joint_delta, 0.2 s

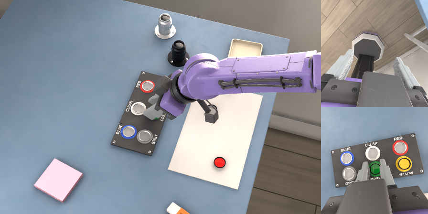R joints 130 -9 -38 80 44 -36 13, 647 -479 27, 42 -36 -83, -65 -76 0, 26. L joints 132 11 82 87 93 114 -144, 404 -40 172, 0 0 -100, 0 -100 0, 94. Torso joints 598. Camera 874 167 1077, -19 -51 -84, -93 37 -1

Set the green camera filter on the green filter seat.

R369423359379509301960496 L500499501500500500500500
